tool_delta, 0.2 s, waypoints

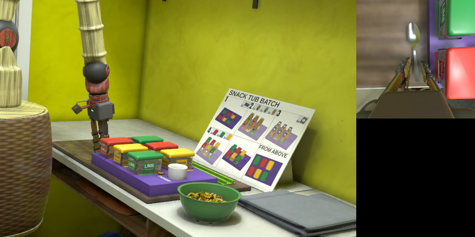R -205 496 1942, 14 98 11, 57 1 -82, 28. Base. Camera 1314, 2 18 98, 100 -9 0

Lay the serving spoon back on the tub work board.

R504500483500500500500 B500500500
